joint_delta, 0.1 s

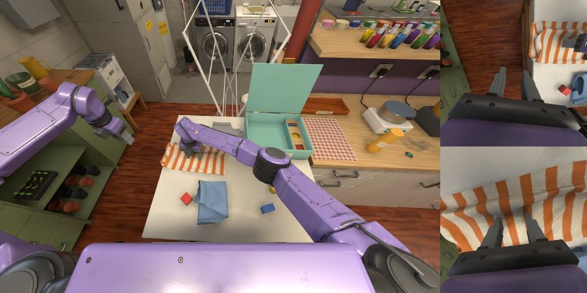R joints 68 -14 97 49 34 102 41, 508 131 14, 1 0 -100, -19 -98 0, 48. L joints 88 79 99 110 55 108 -22, 479 373 192, 13 -4 -99, -31 -95 -1, 33. Torso joints 806. Base. Head 0 55. Camera 122 0 651, 57 0 -82, 0 -100 0

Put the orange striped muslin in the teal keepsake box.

R499499500497500499500490 L500500500499500500500500 B500500500 E501500
